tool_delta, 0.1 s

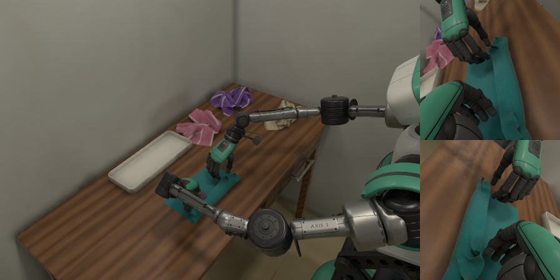R 17 883 904, 1 100 0, -79 1 -61, 32, tips 15 23 124, 21 70 125, 4 71 125, -12 71 122, -27 72 109. L -96 882 755, -1 100 1, -38 1 -92, 32, tips 15 -23 124, 21 -70 125, 4 -70 125, -12 -71 121, -28 -73 109. Base. Camera 1708, -2 62 78, 100 4 0

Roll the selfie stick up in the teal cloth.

R498499495500500500501t500500500i500501500m500501500r500500500l500501500 L497499492500500500501t500500500i500500500m500499500r500500500l500500500
